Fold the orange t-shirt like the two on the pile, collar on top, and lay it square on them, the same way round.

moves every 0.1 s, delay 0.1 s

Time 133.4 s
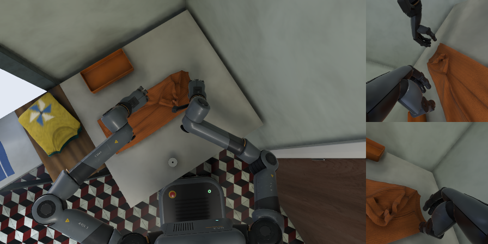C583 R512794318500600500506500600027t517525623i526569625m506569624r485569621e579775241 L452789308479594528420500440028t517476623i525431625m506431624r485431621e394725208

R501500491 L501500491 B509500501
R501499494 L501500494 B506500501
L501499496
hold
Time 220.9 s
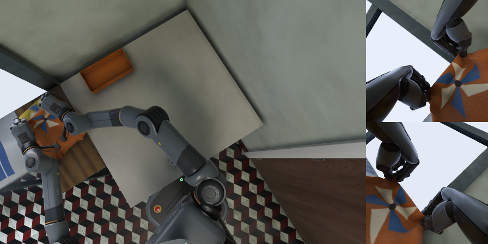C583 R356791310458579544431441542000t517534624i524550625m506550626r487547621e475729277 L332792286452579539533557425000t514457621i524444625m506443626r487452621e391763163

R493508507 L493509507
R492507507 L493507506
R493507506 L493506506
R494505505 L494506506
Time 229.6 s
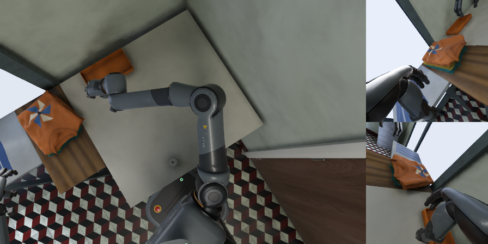C583 R415784314500600501401500515060t517509624i527585624m506585624r484585621e520703291 L328785223500600500519500402059t517491623i527415624m506415624r484415621e383715130

hold
hold
R492499498500503500500
R484499495500506500500e482494496
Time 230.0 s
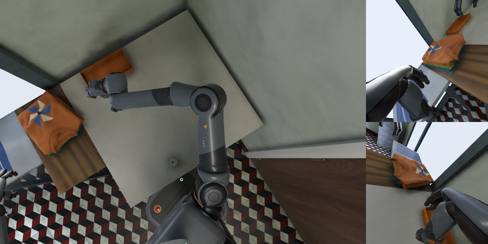C583 R415785314500600501401500516060t517509624i527585624m506585624r484585621e520704291 L328785223500600500519500402059t517491623i527415624m506415624r484415621e383716130

R479500493500509500500e477492494
R476500492500511500500
R474502492500513500500 L500500500
R473504493500515500500
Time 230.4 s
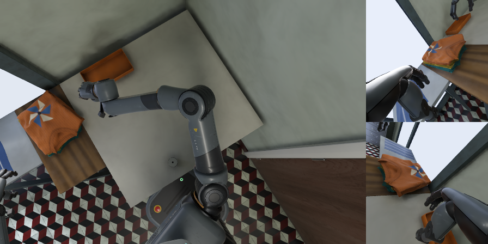C583 R405785311501600500405501530060t517509624i527585624m506585624r484585621e511701289 L328786223500600500519500402059t517491623i527415624m506415624r484415621e383716130

R473507493500516500500
R474508493500517501500
R477510493501518501500e472506491
R480513494501518501500e472507490
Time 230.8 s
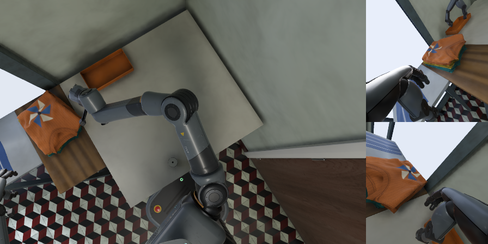C583 R394788308501600499415501553060t517509624i527585624m506585624r484585621e498703286 L328786223500600500519500402059t517491623i527415624m506415624r484415621e382716130

R483516495500518501500
R486519496500517501500
R489519497500514500500
R492520498500511500500
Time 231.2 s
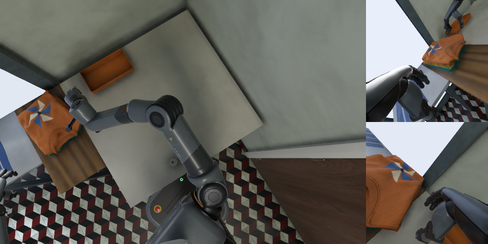C583 R386796306500600499432501573060t517509624i527585624m506585624r484585621e487707282 L328786223500600500519500402059t517491623i527415624m506415624r484415621e382716130

R494520498
R497519499
R498517499
R499514500e495507498
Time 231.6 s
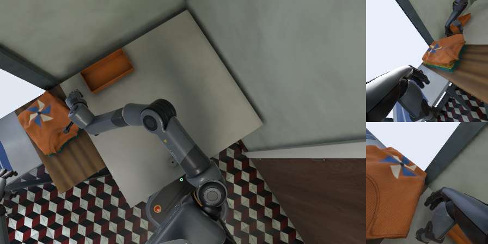C583 R384804306500600499438501578060t517509624i527585624m506585624r484585621e481714280 L328786223500600500519500402059t517491623i527415624m506415624r484415621e382716130

R500508500
hold
hold
hold
hold
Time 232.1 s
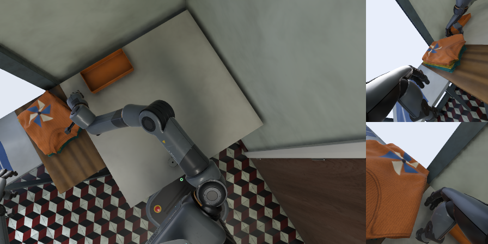C583 R384807306500600499438501578060t517509624i527585624m506585624r484585621e480716280 L328786223500600500519500402059t517491623i527415624m506415624r484415621e382716130

R499500499
hold
R498500499
R497500498
R496500497501501500500
